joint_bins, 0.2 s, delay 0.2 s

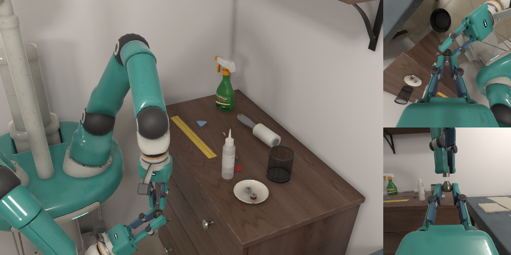R joints -19 78 82 110 88 19, 501 234 125, 0 91 42, 100 0 -1, 23. L joints -5 23 88 -21 73 154, 500 238 177, 0 0 -100, -62 -79 0, 13. Torso joints 512. Camera 1227 1 899, -76 35 -55, 42 91 0

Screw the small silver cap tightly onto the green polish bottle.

128 128 128 128 128 128 40 129 128 130 128 126 125 25 128
